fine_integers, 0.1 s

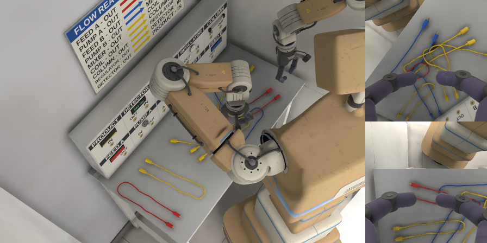R 364 -109 227, -19 -9 -98, -42 91 0, 22, tips 0 -20 130, 0 19 131. L 276 169 231, 6 -2 -100, 34 94 0, 22, tips 0 20 130, 0 -19 130. Base. Camera -276 515 1390, 48 -14 -86, -42 -90 -9
36435,-10937,22678,6350,-28645,683,2236,0,-1981,12979,0,1915,13071,27563,16869,23125,5344,30368,-184,2218,0,1999,12951,0,-1879,13043,0,0,0

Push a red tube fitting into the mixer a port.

36378,-10852,22707,6351,-28649,686,2223,0,-1974,12980,0,1942,13022,27510,16948,23126,5344,30361,-183,2225,0,2001,12953,0,-1894,13042,577,-785,927
